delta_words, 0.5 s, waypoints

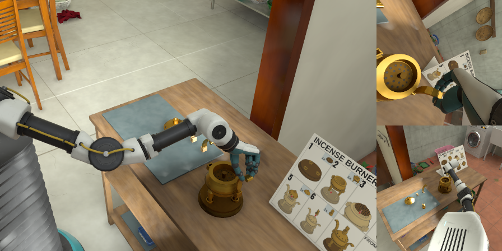R 228 890 836, 23 89 -40, 80 6 60, 17, tips 15 29 124, 22 61 126, 6 62 125, -10 43 56, -22 42 51. Base. Camera 1088, 3 64 77, 100 -5 0

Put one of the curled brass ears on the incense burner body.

R right 1 down 5 near 11 tipaway 6 tipleft 1 close 14t503524491i499485495m500491496r500500500l500500500 B500500500
